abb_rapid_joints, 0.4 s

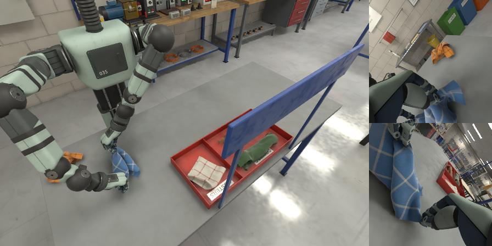R joints 106 24 11 86 -20 -28 -95, 491 -177 48, -1 0 -100, 8 100 0, 0, tips 13 30 106, 18 42 105, 4 41 107, -11 38 102. L joints 113 -9 44 109 2 8 -66, 328 -139 106, 0 -1 -100, -3 100 -1, 0, tips 13 -30 105, 17 -42 105, 5 -42 105, -10 -38 102. Torso joints 836. Base. Camera 922 -155 770, -58 39 -72, 57 82 -1
T_ROB_R: MoveAbsJ [106.4,23.7,11.4,85.6,-20.4,-28.2,-95.4], vmax, fine, tool0;
T_ROB_R: g_MoveTo 0.0;
T_ROB_R: Set_thumb [13.4,30.1,106.0];
T_ROB_R: Set_index [17.6,41.5,105.3];
T_ROB_R: Set_middle [4.4,41.2,106.7];
T_ROB_R: Set_ring [-10.8,37.7,102.0];
T_ROB_L: MoveAbsJ [113.4,-9.3,44.0,109.1,2.5,8.0,-66.0], vmax, fine, tool0;
T_ROB_L: g_MoveTo 0.0;
T_ROB_L: Set_thumb [12.9,-30.3,104.9];
T_ROB_L: Set_index [17.5,-41.6,105.2];
T_ROB_L: Set_middle [5.0,-41.8,105.0];
T_ROB_L: Set_ring [-10.4,-38.2,102.4];
Set_torso [836.1];
Set_base [0.0,0.0,0.0];

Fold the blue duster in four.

T_ROB_R: MoveAbsJ [108.9,26.3,8.6,87.8,-21.3,-29.4,-97.4], vmax, fine, tool0;
T_ROB_R: Set_thumb [16.8,64.7,89.2];
T_ROB_R: Set_index [15.5,22.4,95.6];
T_ROB_R: Set_middle [4.4,29.0,99.7];
T_ROB_R: Set_ring [-10.8,37.7,101.9];
T_ROB_L: Set_thumb [16.6,-59.9,90.2];
T_ROB_L: Set_index [15.9,-25.4,97.0];
T_ROB_L: Set_middle [4.3,-33.4,100.3];
T_ROB_L: Set_ring [-10.4,-38.6,102.3];
Set_base [0.0,-0.1,0.0];
